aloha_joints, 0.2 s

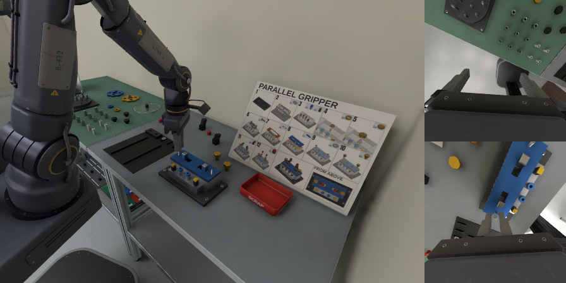R joints -2 12 -29 116 -17 46 65, 351 -369 100, 0 0 -100, -99 -17 0, 17. L joints -1 12 -3 93 -20 74 3, 434 297 230, 0 0 -100, 0 -100 0, 110. Torso joints 528. Base. Camera -172 -666 494, 80 28 -53, 35 -94 4
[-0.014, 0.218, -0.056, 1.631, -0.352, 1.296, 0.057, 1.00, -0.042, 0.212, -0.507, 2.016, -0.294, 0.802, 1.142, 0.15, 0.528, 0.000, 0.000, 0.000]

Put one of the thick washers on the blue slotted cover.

[-0.014, 0.218, -0.056, 1.631, -0.352, 1.296, 0.057, 1.00, -0.033, 0.225, -0.506, 2.020, -0.290, 0.786, 1.130, 0.00, 0.528, 0.000, 0.000, 0.000]
